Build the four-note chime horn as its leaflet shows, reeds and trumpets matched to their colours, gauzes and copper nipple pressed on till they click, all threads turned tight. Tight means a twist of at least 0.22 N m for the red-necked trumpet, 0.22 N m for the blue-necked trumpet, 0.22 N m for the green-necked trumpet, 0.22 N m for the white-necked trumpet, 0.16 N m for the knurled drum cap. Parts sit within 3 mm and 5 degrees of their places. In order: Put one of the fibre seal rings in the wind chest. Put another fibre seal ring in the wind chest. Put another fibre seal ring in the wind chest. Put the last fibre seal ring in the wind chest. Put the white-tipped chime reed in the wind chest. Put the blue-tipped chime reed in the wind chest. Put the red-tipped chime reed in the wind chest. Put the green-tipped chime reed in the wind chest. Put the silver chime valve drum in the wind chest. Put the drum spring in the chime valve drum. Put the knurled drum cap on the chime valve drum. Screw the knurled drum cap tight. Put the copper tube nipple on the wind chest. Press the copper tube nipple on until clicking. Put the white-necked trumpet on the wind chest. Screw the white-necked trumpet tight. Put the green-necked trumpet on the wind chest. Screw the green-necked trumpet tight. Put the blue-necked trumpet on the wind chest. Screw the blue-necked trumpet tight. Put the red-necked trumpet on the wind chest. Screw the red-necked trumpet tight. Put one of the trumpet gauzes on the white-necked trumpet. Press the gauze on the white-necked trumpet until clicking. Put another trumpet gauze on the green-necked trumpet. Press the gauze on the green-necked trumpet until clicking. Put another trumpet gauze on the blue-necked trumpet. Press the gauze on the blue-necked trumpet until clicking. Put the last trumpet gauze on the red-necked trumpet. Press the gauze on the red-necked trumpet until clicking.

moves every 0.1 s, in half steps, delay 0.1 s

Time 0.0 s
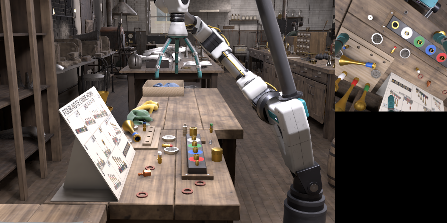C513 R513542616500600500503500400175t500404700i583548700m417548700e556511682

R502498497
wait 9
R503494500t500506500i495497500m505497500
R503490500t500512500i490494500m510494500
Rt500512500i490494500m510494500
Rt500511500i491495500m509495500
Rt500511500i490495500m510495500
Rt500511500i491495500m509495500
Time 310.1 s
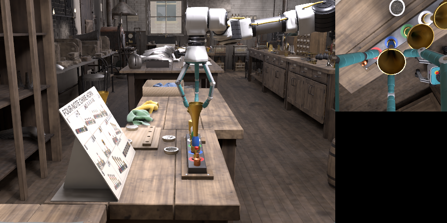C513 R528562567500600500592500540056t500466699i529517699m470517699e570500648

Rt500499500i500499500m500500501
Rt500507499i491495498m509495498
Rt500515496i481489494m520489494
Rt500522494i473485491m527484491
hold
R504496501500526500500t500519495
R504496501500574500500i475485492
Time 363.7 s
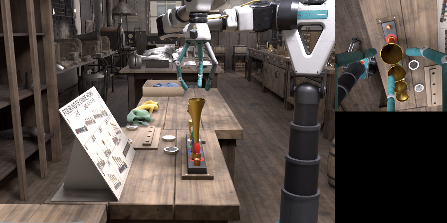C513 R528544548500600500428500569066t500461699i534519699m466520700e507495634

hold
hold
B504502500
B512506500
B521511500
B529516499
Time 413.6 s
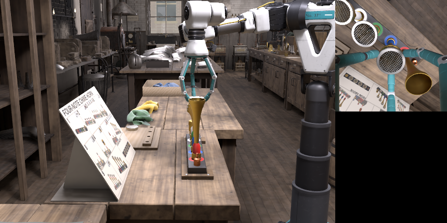C513 R528558566500600500514500401052t500467699i528516699m473516699e530501657

R504510501
R504508501
R504506501
hold
hold
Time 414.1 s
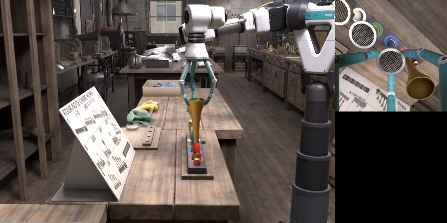C513 R528560566500600500514500401052t500467699i528516699m473516699e530503657

Rt500510498i486492496m511492497
Rt500503499i495497499m504497499
Rt500499500i501500500m500501500
Rt500499500i501500500m499501500
Rt500498500i502501500m499501500
Rt500498500i502501500m498501500
Rt500496500i504502500m497502500
Rt500498500m496502500
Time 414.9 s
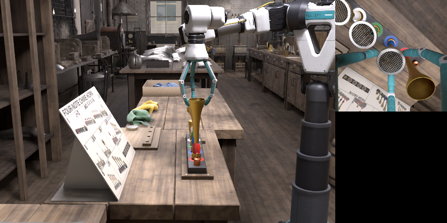C513 R528561567500600500514500401058t500464699i531517699m471517699e530503657

hold
Rt500499500i501501500
R503494500t500499501
R503478500m499501501
R503464502t500502500i498499500m502499500
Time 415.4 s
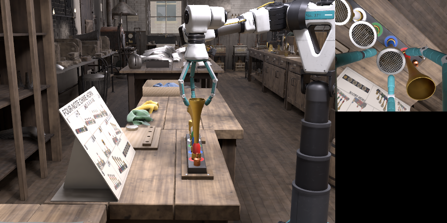C513 R528560567500600500514500401065t500461699i534519699m467519699e530503657

R504466501t500508500i493496500m507496500
Rt500512500i490494500m510494500
Rt500512500i490494500m510494500
Rt500505499i494497499m506496499
Rt500519494i476486492m524486492
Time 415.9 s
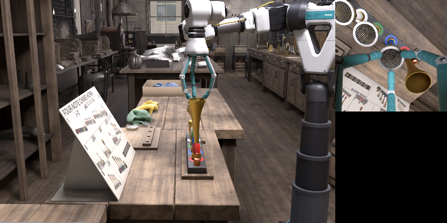C513 R528556567500600500514500401040t500474699i523513699m477513699e530501657

Rt500502500i498499500m502499500
Rt500511498i487492496m513493496
Rt500492503i511506504m489506504
R503504500t500494502
R503512502
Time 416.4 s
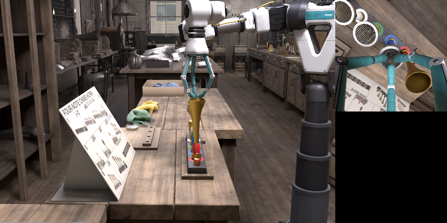C513 R528556567500600500514500401021t500481698i514508698m486508697e530501657

R503518502i503502501
R502520501
R503524500
R503530500m499501501
R503530500
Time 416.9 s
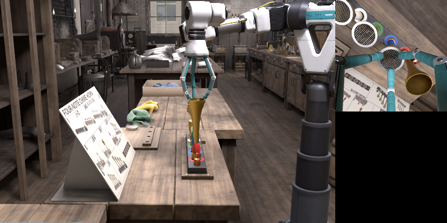C513 R528558567500600499514499401033t500477699i520511699m481511699e530502657

Rt500502500i497499500m503499500
Rt500508499i490495498m510495498
Rt500514497i483491495m517491495
Rt500517495i478488493m521488493
R502522497i487492495m512493495
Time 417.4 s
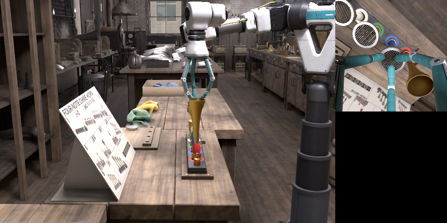C513 R528558568499600501514501401012t500481697i508505695m493504695e530502657

R503504492t500507500i499500500m500500499
R504484491t500498503i509507504m491507504
R507480493t500484505i520513506m480513506
R507486497t500477503i524514504m476514504
R506504502t500480502i520512502m480512502
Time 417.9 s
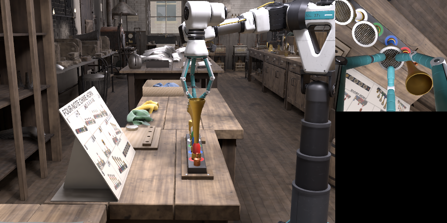C513 R528557566500600500514500401032t500476699i519511699m481510699e530502656

R503520502t500489500
R502522501
R502512501
hold
Rt500503500i497498500m503498500
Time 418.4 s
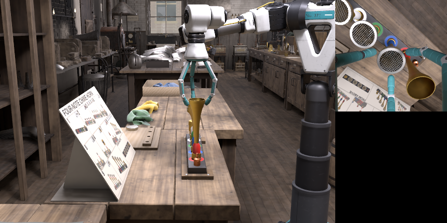C513 R527560567500600500514500401066t500461699i534520700m466519700e531503657

Rt500505500i495497500m505497500
Rt500505500
Rt500505500i495497500m505497500
Rt500505500i499500500m505497500
Rt500501500i498499500m502499500
Rt500504499i492495498m507496498
Rt500509498i487492497m512493497
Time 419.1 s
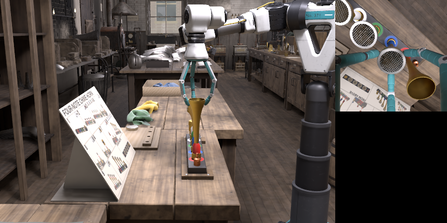C513 R528560567500600500514500401053t500467699i529517700m472516700e531503657

Rt500511497i484490495m515491495
R504494501i485491496m514492496
R504490501m514492496
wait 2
R504490501t500508498i489493497m511494497
Rt500503499i496498499m504498499
Rt500499500i501500500m499500500
Rt500499500i501501500m499501500
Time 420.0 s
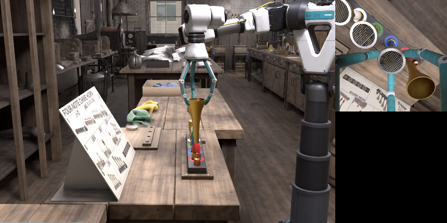C513 R528560567500600500514500401053t500467699i529517700m472516700e531503657

Rt500498500i501501500m498501500
Rt500498500i502501500m498501500
Rt500495500i504502500m495503500
Rt500496500m496502500
Ri502501500
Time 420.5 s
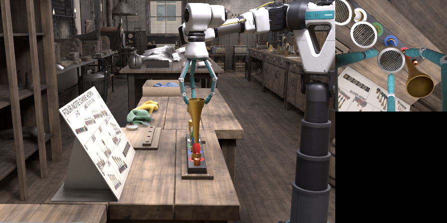C513 R528559567500600500514500401063t500462699i533520700m467519700e530503657

Rt500499501
R503494500t500498501i502501500m498501500
R502474501
R497454508500502500500
R479448537500510500500t500499500i501500500e493472534
R458460571500520500500e493476566
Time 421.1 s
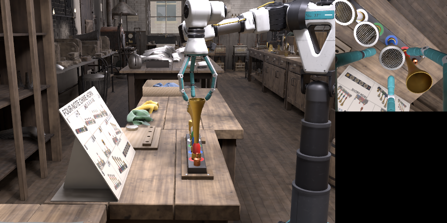C513 R527555567500600500513500401069t500459700i535521700m465520700e530501657

R440484597500528500500e496486593
R433506607500530500500e502496599
R432522608500530500500e506496599
R434530605500530500500
R434534605502530501500
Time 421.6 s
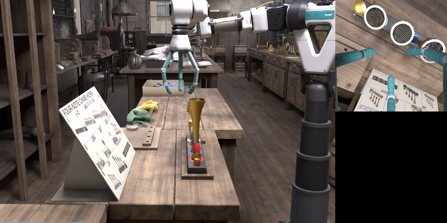C513 R513554588500600500492500400070t500459700i536521700m465520700e530498675

R435538603502530501500
R435542603502530501500
R435544603500530500500
R435546603500530500500
R435546603500528500500
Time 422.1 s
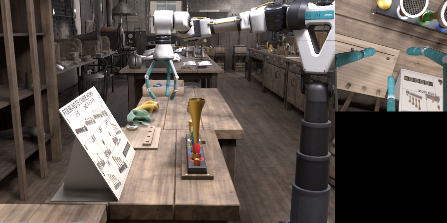C513 R498564611500600500470500405070t500459700i536521700m465520700e533498694

R436550602502528501500
R435550601500528503500
R436552599500528503500
R437554600499528502500
R438556598500528500500
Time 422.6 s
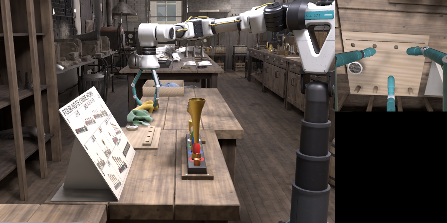C513 R482575633500600500450500413070t500459700i536521700m465520700e538497706

R438558598500528500500e511498520
R440560597502528501500
R441562595500528503500
R443566592500526503500
R449570584500524503500
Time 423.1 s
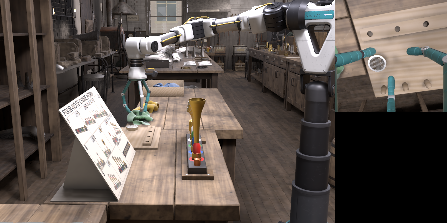C513 R468589655501600500433500426070t500459700i536521700m465520700e540497710

R462566561502518501500
R478556538
R493534517499504502500
R500514507499502502500
hold
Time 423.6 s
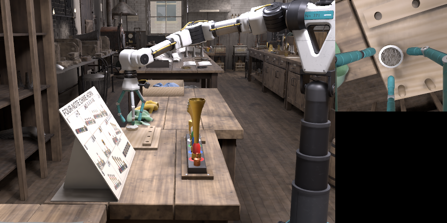C513 R461602666501600500425500433070t500459700i536521700m465520700e539502708

hold
hold
hold
R506510499
R506526499
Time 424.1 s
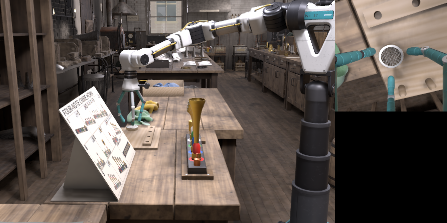C513 R461602666500600500425500434070t500459700i536521700m465520700e539502708

R504536498
R503534500
R503520500
hold
hold
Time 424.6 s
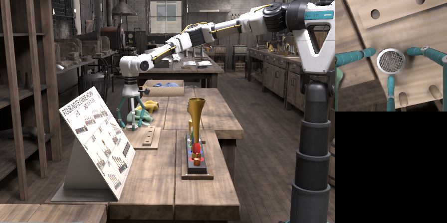C513 R461609665500600500425500434070t500459700i536521700m465520700e539505706

hold
Rt500503500i498499500m503499500
Rt500505500i496497500m504498500
Rt500505500i496497500m504498500
Rt500506500i496497500m504497500
Rt500506500i495498500m504497500
Rt500506500i495498500m504497500
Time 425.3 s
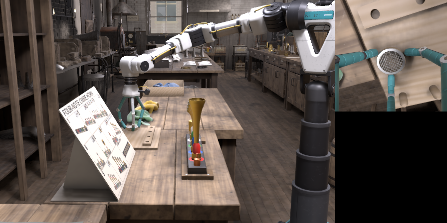C513 R461609665500600500425500434059t500465700i532518700m469518700e539505706

Rt500501500i499500500m501500500
Rt500506498i493495498m508496498
Rt500511497i486491496m515491496
Rt500515496i481489495m519488495
R506492499
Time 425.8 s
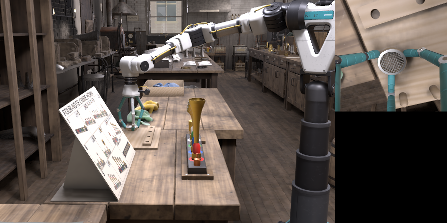C513 R461609665500600500425500434053t500469699i529517699m471517699e539505706

R507472497
R511448488500496500500t500513497
R524428463500490500500
R539420434500482500500
R552418412500478500500
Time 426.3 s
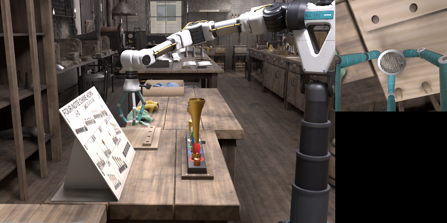C513 R463601662500600499428500431052t500469699i528517699m471517699e539502708

R558422404500476500500e493482493
R561426399501474498500
R562430394501472498500
R561432392500472500500
R563434393500472500500
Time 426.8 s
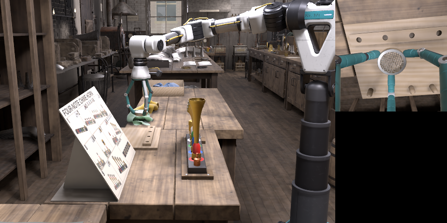C513 R475585640500600500442500418052t500469699i528517699m471517699e538498707

R562436394500472500500
R563438393501472498500
R563438393498472499500
R564440391498472499500e479500439
R565440394500472500500e478496431
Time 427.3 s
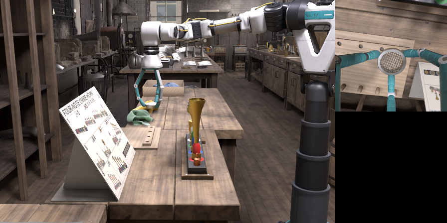C513 R488572616500600500461500408052t500469699i528517699m471517699e535500698

R564442391500472500500
R565442389500472500500
R564444391500472500500
R564444391500472500500
R565446389500470500500
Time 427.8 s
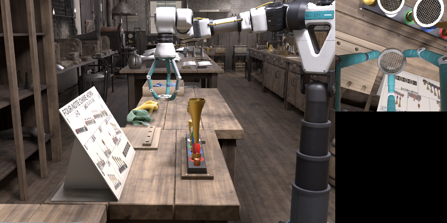C513 R502559592500600500482500402052t500469699i528517699m471517699e531499681

R566448388500470500500e493486402
R566450388500470500500
R566452388500472500500
R566456388500472500500e506464397
R566462388500470500500e511460400
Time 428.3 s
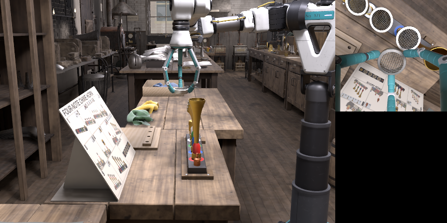C513 R516549568500600500504500400052t500469699i528517699m471517699e529497658

R563470393498472499500e516468404
R551494416498478499500e517492424
R535512444499486502500
R519516472499492502500
hold
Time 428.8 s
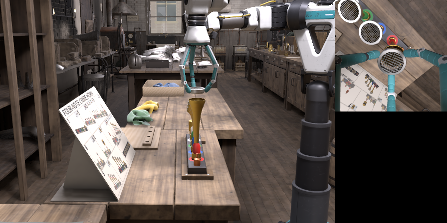C513 R527547548500600501521501402052t500469699i528517699m471517699e533491639

hold
hold
R503502502
R502506504m518487494
R502514504
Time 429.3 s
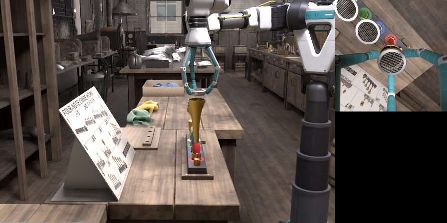C513 R527548548500600500522500402052t500469699i528517699m471517699e533492638

R503520502
R504520501
R503514500
R503510500m518489495
R503508500
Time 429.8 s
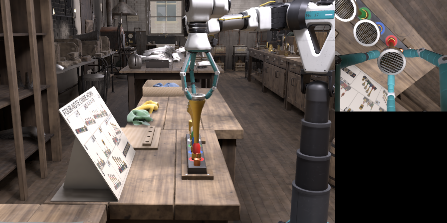C513 R527552548500600500522500402052t500469699i528517699m471516699e533494639

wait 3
Rt500506499i491495498m509494498
Rt500499500i500500501m500500501
Ri501500500m499500500
Rt500499500i501501500m499501500
Rt500498500i502501500m499501500
Rt500498500i502501500m498501500
R504498501t500495500i504502500m496502500
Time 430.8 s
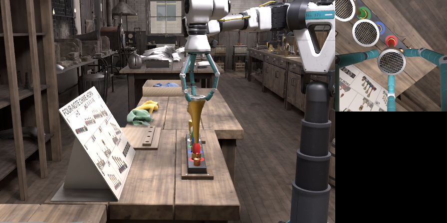C513 R527553548500600500522500402058t500466699i531518700m469518700e533495639

Rm497501500
Ri502501500
Rt500499500
R503488500
R504470498
R504464498t500505501i495497500m505497500
